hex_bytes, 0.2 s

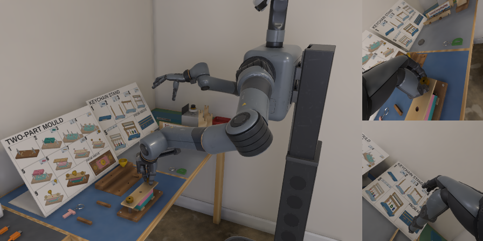R -84 409 1460, -49 86 11, -84 -50 19, 96, tips 17 -13 122, 29 106 123, 6 107 125, -18 107 121. L -117 612 962, -1 100 0, 40 0 -92, 15, tips 16 -30 123, 25 -64 125, 6 -59 123, -14 -43 57. Camera 682, 0 36 93, 100 -1 0

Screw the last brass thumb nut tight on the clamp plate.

8048028018008008000008008008008008008008008008008008008008047F97FF8077F993FFF18047E57F48018207F5800800800800800800
